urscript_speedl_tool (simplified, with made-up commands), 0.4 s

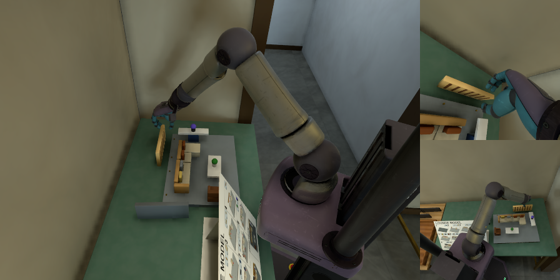R -163 743 881, 5 98 17, -97 1 25, 36, tips 15 21 125, 24 72 125, 6 72 125, -10 40 66, -22 39 60. Base. Camera 889, 3 68 73, 100 -4 0

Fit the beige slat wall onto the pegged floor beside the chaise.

speedl(in_tool([0.037, 0.040, 0.042, -0.04, 0.32, -0.44]), a=5)
rq_move(159)
set_thumb([0.000, 0.000, 0.000])
set_index([0.000, 0.000, 0.000])
set_middle([0.000, 0.000, 0.000])
set_ring([0.000, 0.000, 0.000])
set_little([0.000, 0.000, 0.000])
set_base([0.000, 0.000, 0.000])
